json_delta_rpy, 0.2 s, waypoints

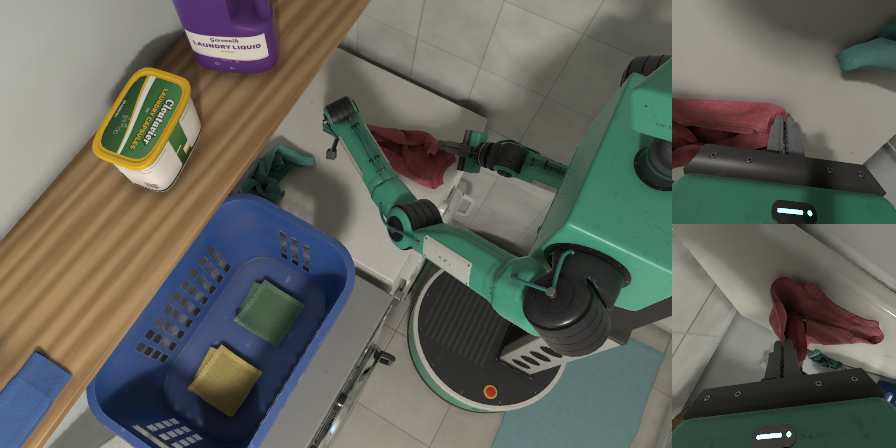R 424 -221 74, 87 -7 -48, -24 79 -56, 2. L 678 -114 40, 4 -18 -98, 100 -1 4, 3. Base. Camera 293 577 1403, 19 -31 -93, -87 -49 -2

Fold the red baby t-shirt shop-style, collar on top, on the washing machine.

{"right": {"position": {"x": 2.1, "y": 9.9, "z": -5.9}, "rotation": {"roll": -1.7, "pitch": 0.4, "yaw": 0.0}, "grip": 0.00}, "left": {"position": {"x": -0.1, "y": 0.0, "z": 0.0}, "rotation": {"roll": 0.0, "pitch": 0.1, "yaw": 0.0}, "grip": 0.00}, "base": {"forward": 0.0, "left": -0.2, "turn_left": 0.0}}
